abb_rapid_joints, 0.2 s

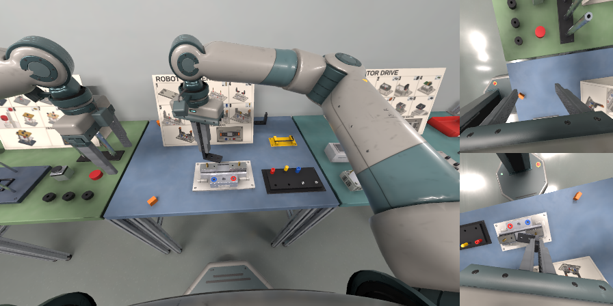R joints 96 9 -80 105 99 -99 -62, 490 59 153, 0 -1 -100, 36 93 -1, 10. L joints 110 62 -94 126 105 -95 -26, 464 316 158, 0 0 -100, 100 0 0, 99. Torso joints 638. Base. Camera 135 -3 512, 67 -4 -74, -6 -100 0
T_ROB_R: MoveAbsJ [96.5,9.0,-80.2,104.8,99.1,-99.1,-61.9], vmax, fine, tool0;
T_ROB_R: g_MoveTo 10.1;
T_ROB_L: MoveAbsJ [109.9,62.0,-94.2,126.2,105.2,-95.4,-25.7], vmax, fine, tool0;
T_ROB_L: g_MoveTo 98.9;
Set_torso [638.1];
Set_base [0.0,0.0,0.0];

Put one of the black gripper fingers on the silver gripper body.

T_ROB_R: MoveAbsJ [97.2,7.1,-81.8,104.4,99.2,-97.1,-77.6], vmax, fine, tool0;
T_ROB_R: g_MoveTo 0.0;
T_ROB_L: MoveAbsJ [109.7,62.0,-94.3,126.3,105.1,-95.3,-25.7], vmax, fine, tool0;
Set_torso [639.2];
